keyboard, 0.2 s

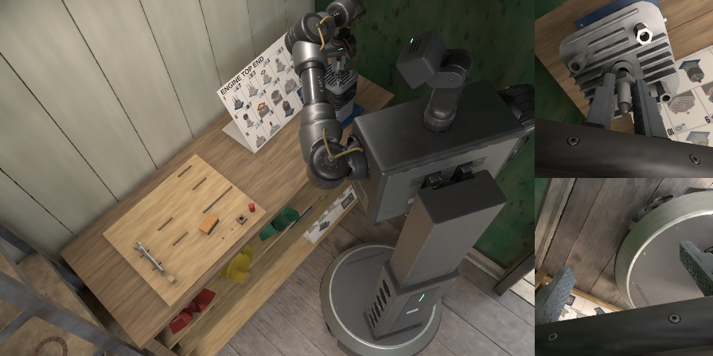R 613 1795 806, 0 100 0, 2 0 -100, 110. L 145 1202 1186, 0 100 0, -99 0 -13, 20. Base. Camera 2332, -8 85 52, 100 9 0

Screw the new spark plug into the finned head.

L> d1 f6 x4
